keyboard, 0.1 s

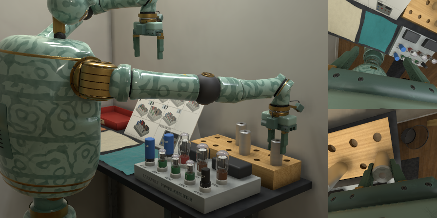R 379 497 1465, 1 100 1, 62 0 -78, 39. L -59 210 1705, 1 100 0, 73 0 -69, 110. Base. Camera 624, 0 24 97, 100 0 0

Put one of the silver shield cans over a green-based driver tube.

R> r3 x8
